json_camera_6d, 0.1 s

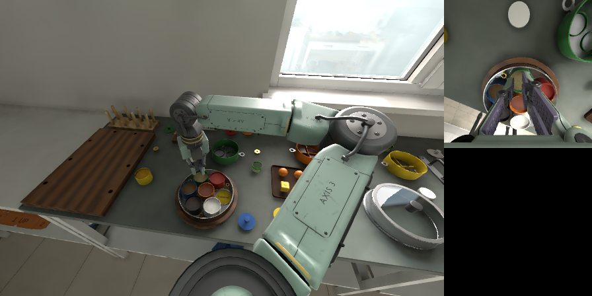R -88 75 591, 0 71 70, 92 -27 27, 15. Base. Camera 553, 0 -71 -70
{"arm": {"position": [-0.088, 0.075, 0.591], "rotation": [-0.380, -0.653, 0.655, 0.925, -0.266, 0.271], "gripper": 0.015}, "base": [0.000, 0.000, 0.000]}

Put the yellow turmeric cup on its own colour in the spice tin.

{"arm": {"position": [-0.088, 0.075, 0.590], "rotation": [-0.380, -0.652, 0.656, 0.925, -0.267, 0.271], "gripper": 0.015}, "base": [-0.001, 0.028, 0.000]}
